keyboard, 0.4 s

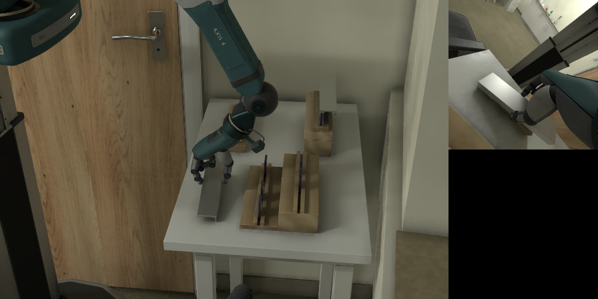R -45 829 1223, 2 99 11, -100 2 2, 24, tips 15 20 124, 15 72 125, 7 45 63. Camera 884, -1 52 85, 100 2 0

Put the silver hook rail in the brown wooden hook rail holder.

> d1 f17 j2 x15
